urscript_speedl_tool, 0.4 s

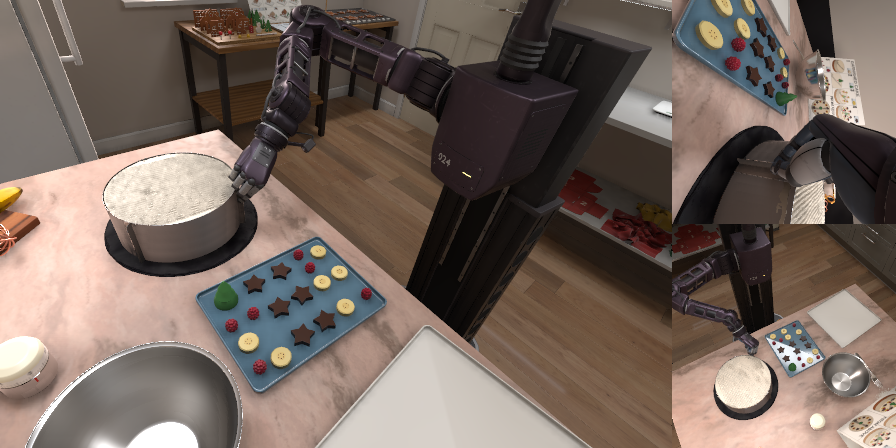R -140 444 564, -53 85 0, 0 0 -100, 0, tips 14 35 104, 14 43 105, 5 38 53, -8 36 47, -18 35 42. Base. Camera 527, 7 66 75, 99 -11 0

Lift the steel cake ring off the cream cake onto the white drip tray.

speedl(in_tool([-0.008, 0.000, 0.003, 0.00, 0.00, 0.00]), a=5)
rq_move(254)
set_thumb([0.000, 0.000, 0.000])
set_index([0.000, 0.000, 0.000])
set_middle([0.000, 0.000, 0.000])
set_ring([0.000, 0.000, 0.000])
set_little([0.000, 0.000, 0.000])
set_base([0.000, 0.000, 0.000])
